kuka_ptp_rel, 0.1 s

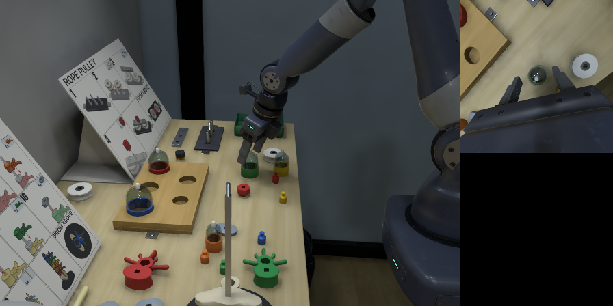R joints 29 34 101 -1 26 0, 469 -226 62, 28 -16 -95, -47 -88 1, 66. Torso joints 498. Base. Camera 424 756 558, 9 -89 -45, -100 -10 0

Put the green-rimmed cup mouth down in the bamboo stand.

PTP_REL {A1 -0.09, A2 1.22, A3 0.09, A4 -0.14, A5 -1.31, A6 0.22}
